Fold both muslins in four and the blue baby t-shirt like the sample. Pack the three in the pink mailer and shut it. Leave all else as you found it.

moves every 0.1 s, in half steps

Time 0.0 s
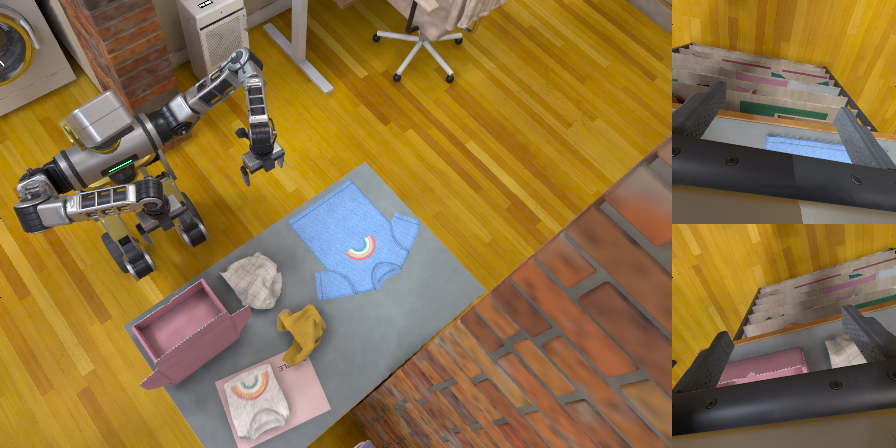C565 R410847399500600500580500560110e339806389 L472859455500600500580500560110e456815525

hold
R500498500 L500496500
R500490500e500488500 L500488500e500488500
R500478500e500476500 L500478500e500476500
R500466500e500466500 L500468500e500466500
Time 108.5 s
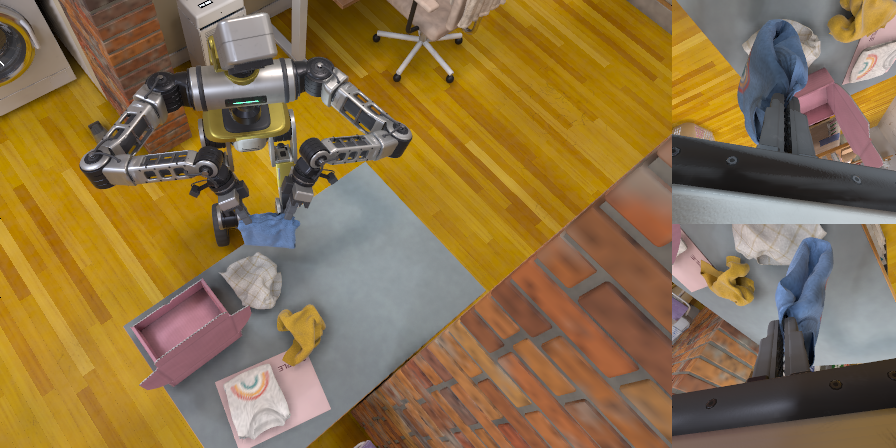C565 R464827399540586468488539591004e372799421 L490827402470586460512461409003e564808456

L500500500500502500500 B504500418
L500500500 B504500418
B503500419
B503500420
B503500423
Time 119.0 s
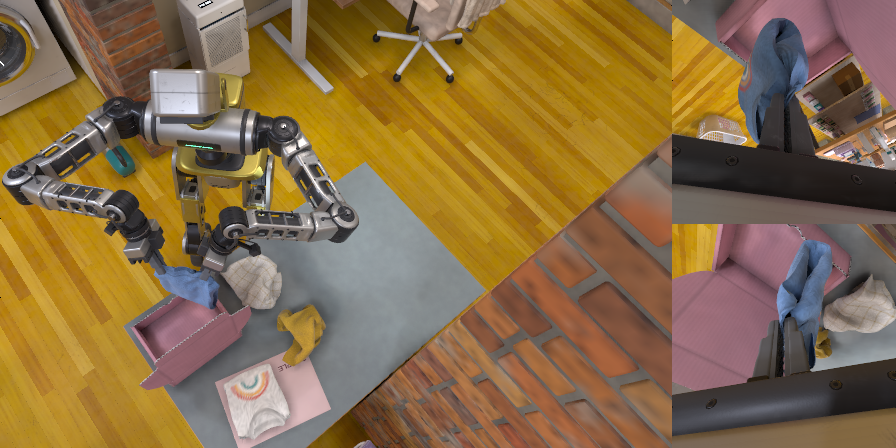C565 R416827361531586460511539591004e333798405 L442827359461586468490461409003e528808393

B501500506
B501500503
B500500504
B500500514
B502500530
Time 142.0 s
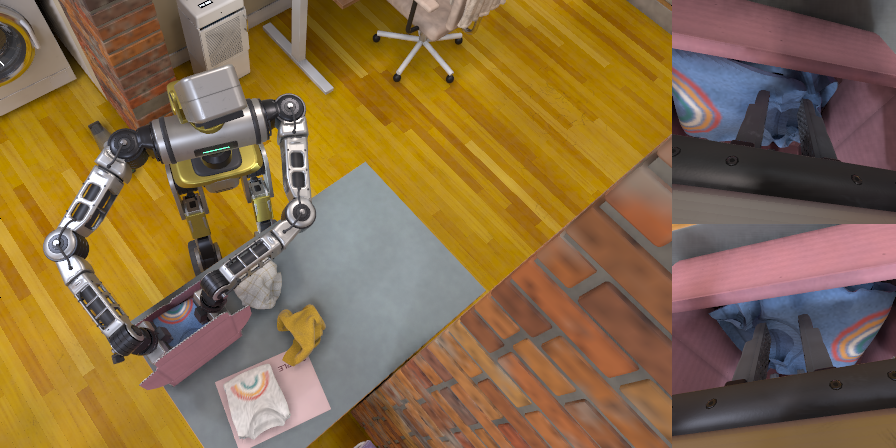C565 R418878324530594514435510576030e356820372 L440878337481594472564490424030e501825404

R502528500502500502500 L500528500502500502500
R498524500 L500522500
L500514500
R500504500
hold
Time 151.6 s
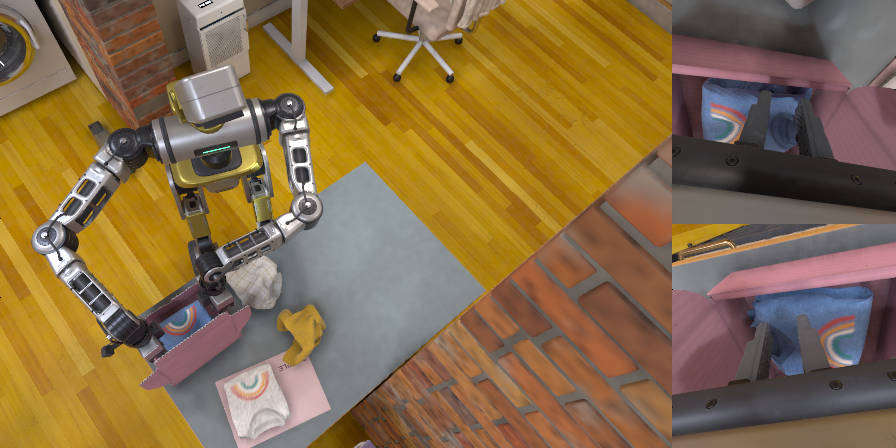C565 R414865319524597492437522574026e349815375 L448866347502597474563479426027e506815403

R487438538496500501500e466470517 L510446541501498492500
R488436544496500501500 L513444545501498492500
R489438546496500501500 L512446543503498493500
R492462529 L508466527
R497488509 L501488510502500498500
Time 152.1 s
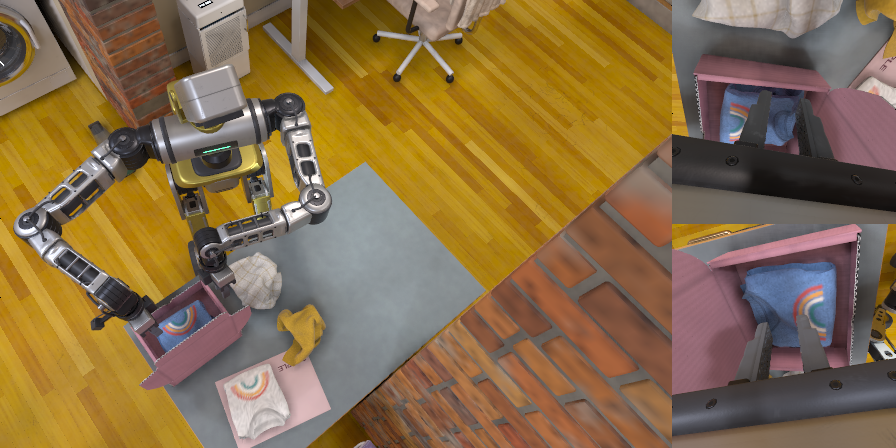C565 R411849330524596487437525573026e341808379 L451852358508596475563475427027e511806404

L500500500
hold
R501500504500502500500 L503500504500498500500
R500500516502510502500 L511498517502488502500
R500500528505516503503 L519498530503478506503
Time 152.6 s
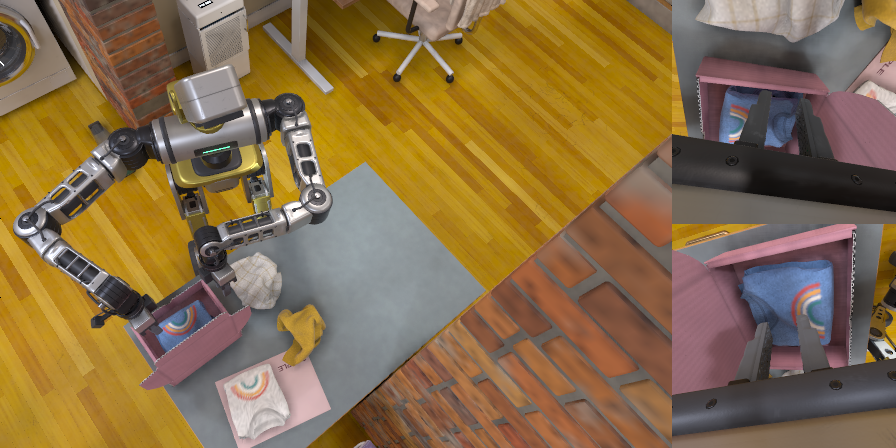C565 R411850331523597488439524576026e341808380 L452852359509597476566476429027e512806404

R501500536505520503500 L524496537503474506500
R502502538505520505500 L526496537505474505500
R502504538505520505500 L523498535505472505500
R505502536505520505500 L523500535505472505500
R508502537505520505500 L523500535505474505500e530490512
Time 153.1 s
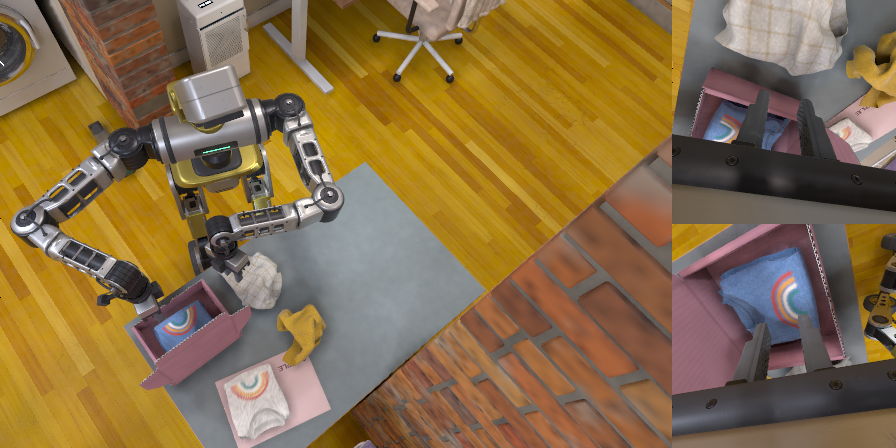C565 R411850341516598488454518587029e339808381 L458851369509598481583482447030e519808407

R508504537505520503504 L525498535505474505504e533476515
R508506537505520503500 L525498535505472505500e528488514
R510506539507518505500 L523500533505472505503e524500515
R514504538507518505500 L525502531507474505500
R513504536505520505503 L524500529505474505500
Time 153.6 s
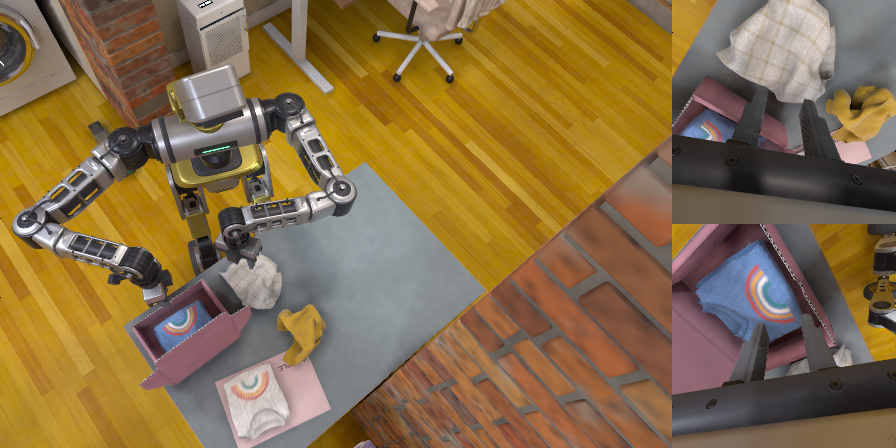C565 R414851351510599490470512595033e341808379 L465851378508599488594489469035e527806411

R513506536505520505500 L524500529505472505500
R515506536505520503500e509500491 L524500529505472505500e529492520
R515506536505524503500 L526502528505472505500e534480523
R518506538504528501500 L526500526503470504500e530484522
R520510538506530501500 L524502527503470504500
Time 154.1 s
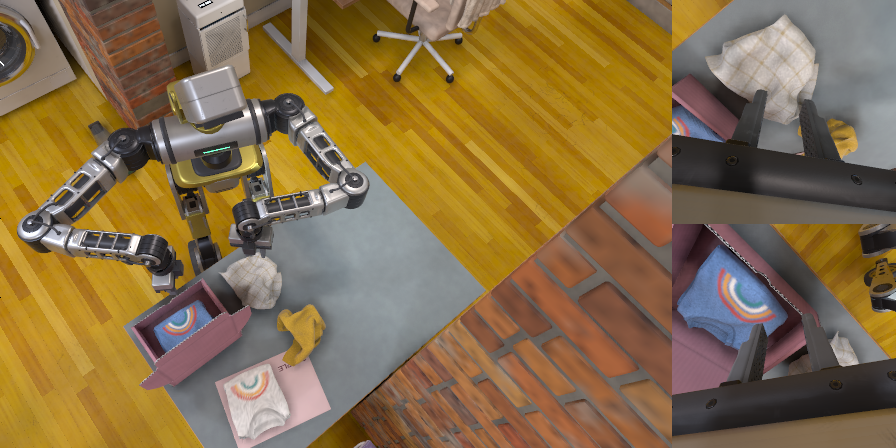C565 R418852361505600492491508599036e345807377 L472851386506600493600494496035e536804416

R520514538506530501500 L524508527503470504500
R522514539504530501500 L526510524503470504500
R524516539504532501500 L526510524503470504500
R526518539504532501500 L524512525505470503500
R526520539504530501500 L524514525505470503500
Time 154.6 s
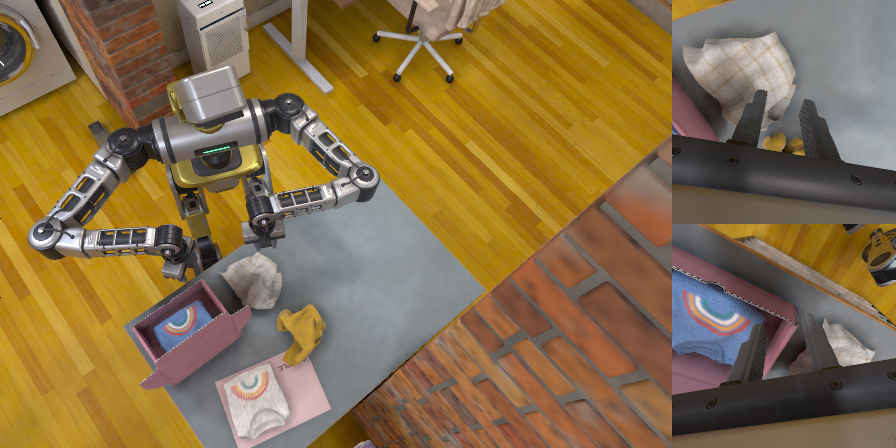C565 R425857372502600496521504598036e352809373 L479853393504600497597497524035e543807423

R528520540506530501500 L524516523503470504500
R530522540506530501500 L524516523503470504500
R530522540504530501500 L525516521503470504500
R530522538504528501500 L523516519503472504500
R520514523502518500500 L514510512502482502500
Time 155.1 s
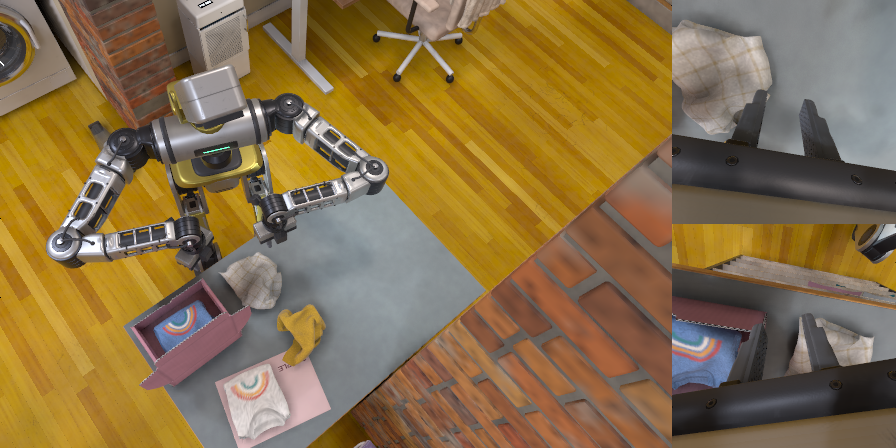C565 R433863383500600500547500588036e362812369 L486858398500600500586500550035e550810430

hold
hold
hold
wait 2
R498500500
B500500502
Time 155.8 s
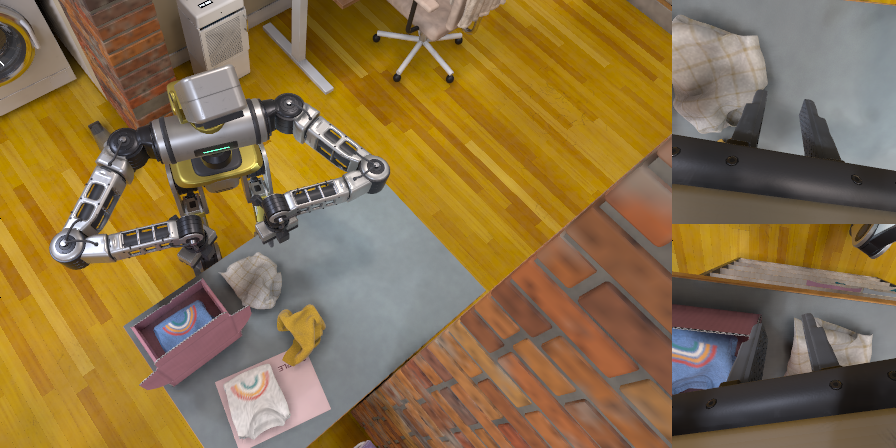C565 R433863384500600500549500587036e363813368 L486858399500600500585499553035e550810431

B500500503
R500500500500502500500 L498500498 B500500503
R498500500 B500500503
R496500499 L497500496500502500500 B500500504
R496500499 L497500496 B500500505
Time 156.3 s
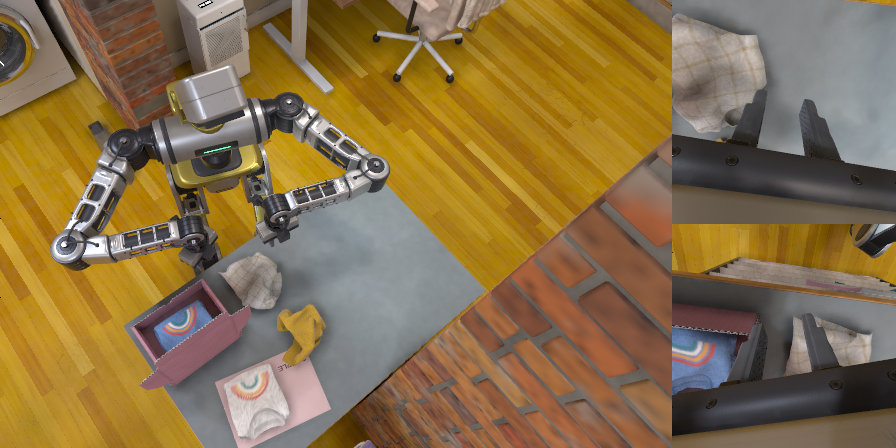C565 R434863383500600500549500587036e363813368 L487858399500600500585500553035e550810432

R496500501500502500500 L495500497 B500500505
R494500501 L495500497500502500500 B500500506
R492500499500502500500 L495500497 B500500506
R494500499500502500500 L495500497498502500500 B500500507
R494500501500504500500 L493500497 B500500507
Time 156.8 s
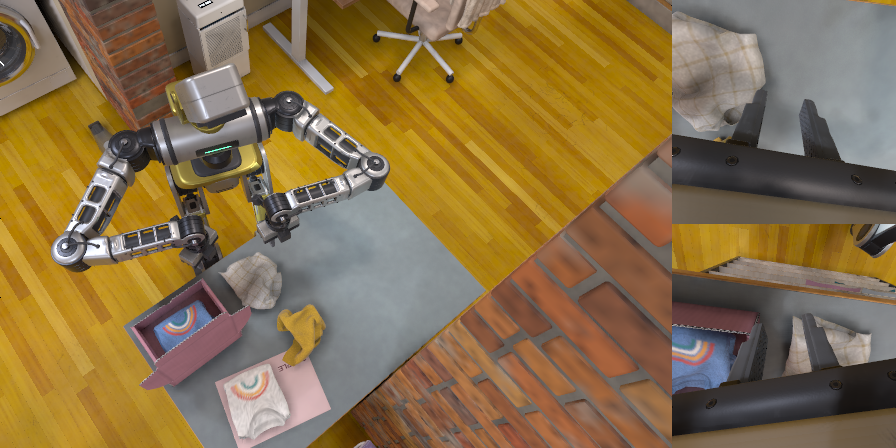C565 R434863383500600500548500588036e364813367 L487858399500600500584500554035e550810433

R492500501 L493500495500504500500 B500500507
R490500499500502500500 L493500495 B500500508
R492500499500502500500 L493500495500502500500 B500500508
R492500501500504500500 L493500495500504500500 B500500508
R490500499 L491500493 B500500509
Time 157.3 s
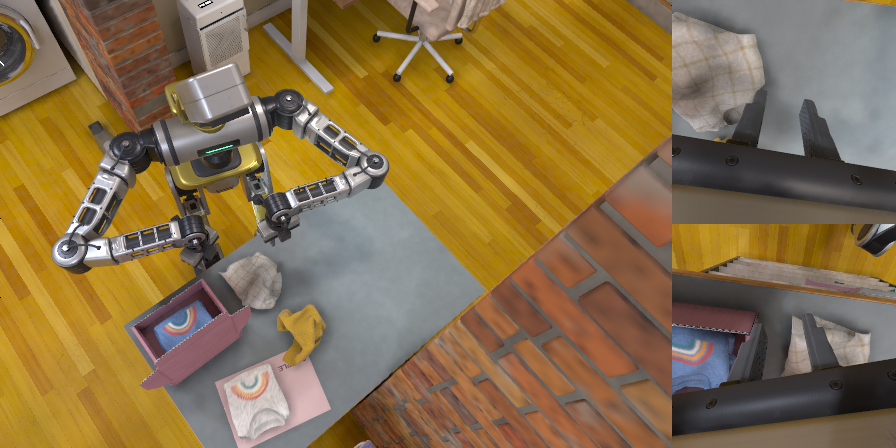C565 R434863384500600500548500588036e365813365 L487858400500600500585500553035e550810435

R490500499500504500500 L491500493500502500500 B500500509
R490500499 L493500493500504500500 B500500509
R490500499500504502500 L493500493 B500500509
R490500499 L491500493500504500500 B500500509
R490500501500504500500 L491500493 B500500509
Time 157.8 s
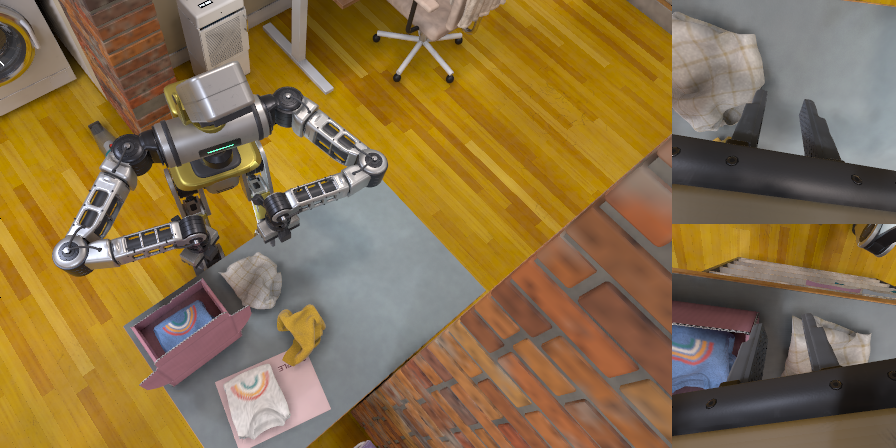C565 R435863383500600500548500588036e366813364 L487858400500600500584500554035e549810436

R490500501 L491500493500504500500 B500500508
R490500499500504500500 L491500493 B500500508
R490500499 L491500495500504500500 B500500508
R490500499500504500500 L493500495 B500500509
R490500499 L493500493500502500500 B500500508
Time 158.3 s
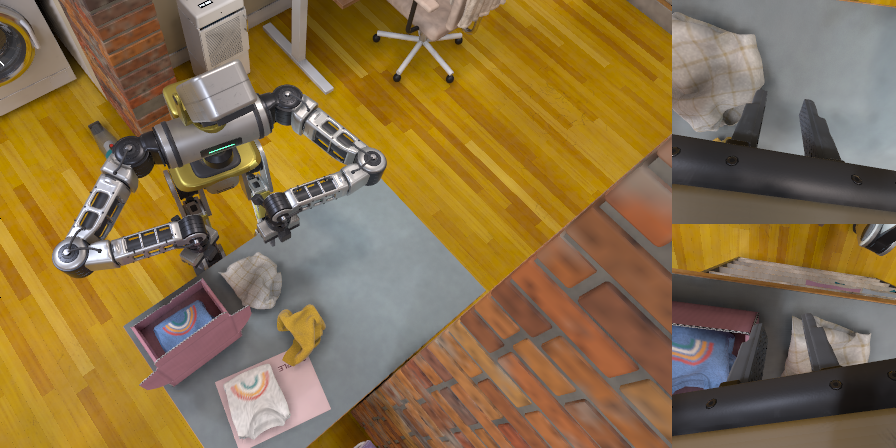C565 R435863383500600500548500588036e366813363 L487858400500600500584500554035e548810437

R490500499500504500500 L493500493500504500500 B500500507
R490500499 L491500495 B500500507
R492500501500502500500 L493500495500504500500 B500500507
R492500501500502500500 L493500495 B500500506
R492500499500504500500 L493500495500502500500 B500500506
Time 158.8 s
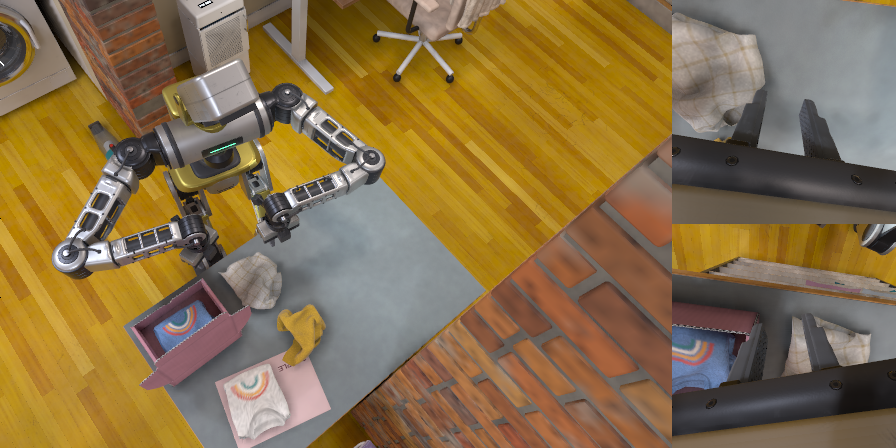C565 R434863384500600500548500588036e366813362 L487858399500600500584500554035e547810438

R492500499 L493500495500502500500 B500500505
R494500501500502500500 L495500495 B500500505
R494500501 L495500497500502500500 B500500504
R494500499500502500500 L495500497 B500500504
R494500499 L495500497500502500500
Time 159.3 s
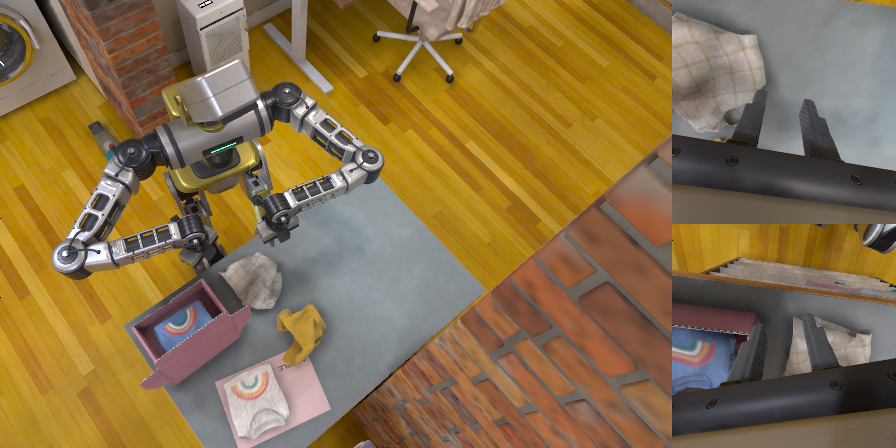C565 R434863383500600500549500587036e365812362 L487858399500600500584499554035e547810439

R496500501500502500500 L495500497 B500500502
R496500501 L498500498498502500500
L498500498 B500500501
R498500500 L498500498 B500500501
R496500499500502500500 L495500497500502500500 B500500504
